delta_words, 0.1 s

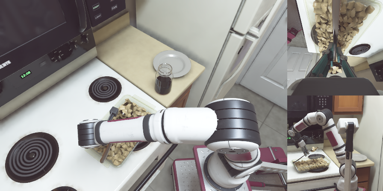R -108 713 342, 15 87 47, -91 -7 41, 9. Camera 1780, 0 81 58, 100 0 0

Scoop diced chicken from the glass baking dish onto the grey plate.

R right 1 up 7 near 2 tipaway 2 ccw 1 tipright 1 close 8
